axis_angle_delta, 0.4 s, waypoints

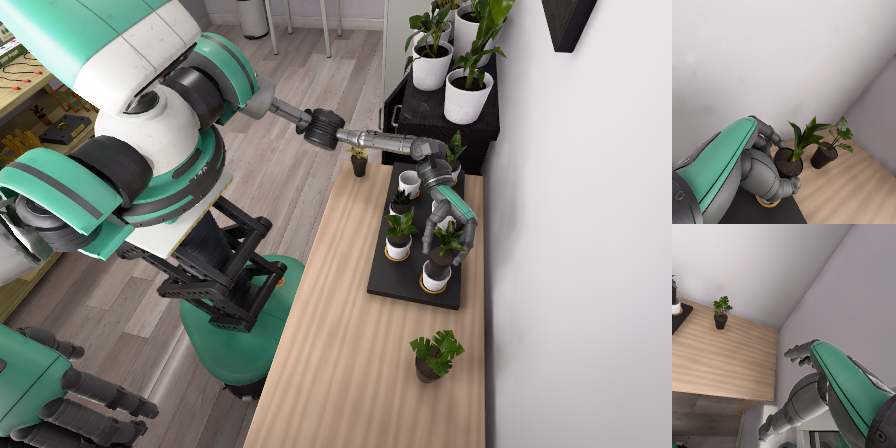R 372 -380 363, 2 14 -99, 99 -15 0, 96, tips 15 -12 123, 21 106 124, 4 106 125, -13 107 122, -28 104 102. L 653 53 136, -7 -85 -53, -100 9 -1, 28, tips 15 -17 125, 14 -75 126, 7 -45 64, -10 -41 58, -22 -40 53. Camera 645 -356 723, -30 54 -79, 91 40 -7

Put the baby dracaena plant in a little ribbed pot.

right position: -0.1 -0.1 0.0
left position: -0.3 -0.4 -2.7; rotation: 0.67 -0.71 -0.21 0.3; gripper: 1.3; thumb: 0.1 -0.7 -0.1; index: 0.2 0.8 -0.1; middle: 0.0 0.0 0.0; ring: 0.0 0.1 0.1; little: 0.0 0.0 0.0
